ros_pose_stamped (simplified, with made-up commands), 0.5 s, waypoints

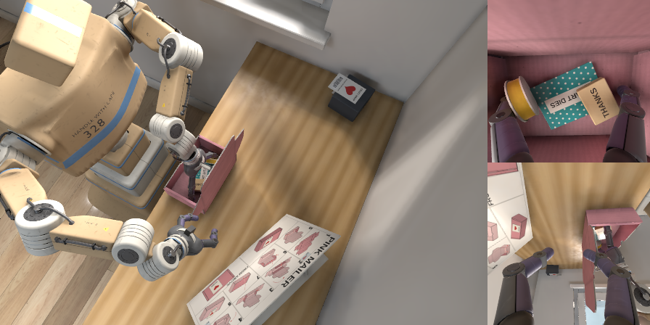R 545 -164 183, 6 57 -82, -99 12 2, 47, tips 0 -32 146, 0 31 146. L 435 1 10, 24 0 -97, 0 -100 0, 126, tips 0 84 140, 0 -84 140. Base. Camera 721 -278 1152, -16 32 -93, 88 47 1
right_pose: {position: {x: 0.5445, y: -0.1639, z: 0.1827}, orientation: {x: -0.630, y: 0.715, z: 0.206, w: 0.221}}
right_gripper: {position: 0.0471}
right_thumb: {thumb_x: 0.0000, thumb_y: -0.0323, thumb_z: 0.1457}
right_index: {index_x: 0.0000, index_y: 0.0314, index_z: 0.1461}
left_pose: {position: {x: 0.4351, y: 0.0015, z: 0.0100}, orientation: {x: 0.993, y: -0.001, z: 0.122, w: 0.002}}
left_gripper: {position: 0.1261}
left_thumb: {thumb_x: 0.0000, thumb_y: 0.0843, thumb_z: 0.1402}
left_index: {index_x: 0.0000, index_y: -0.0842, index_z: 0.1404}
base: {forward: 0.0000, left: 0.0000, turn_left: 0.000}

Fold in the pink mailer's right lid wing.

right_pose: {position: {x: 0.5263, y: -0.1439, z: 0.1312}, orientation: {x: -0.621, y: 0.719, z: 0.209, w: 0.231}}
right_gripper: {position: 0.0437}
right_thumb: {thumb_x: 0.0000, thumb_y: -0.0299, thumb_z: 0.1459}
right_index: {index_x: 0.0000, index_y: 0.0304, index_z: 0.1465}
left_pose: {position: {x: 0.4354, y: 0.0024, z: 0.0031}, orientation: {x: 0.993, y: -0.002, z: 0.122, w: 0.000}}
left_thumb: {thumb_x: 0.0000, thumb_y: 0.0714, thumb_z: 0.1460}
left_index: {index_x: 0.0000, index_y: -0.0641, index_z: 0.1481}
base: {forward: 0.0000, left: -0.0001, turn_left: 0.000}
